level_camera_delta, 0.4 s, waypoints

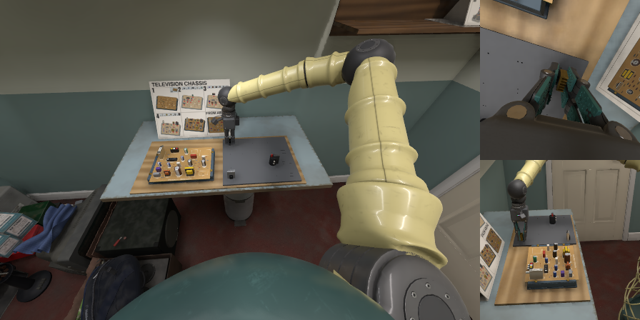R -53 577 712, -1 100 0, -7 0 100, 16. Camera 628, 0 72 70, 100 0 0

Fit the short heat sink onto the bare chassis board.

R370452444500500500484
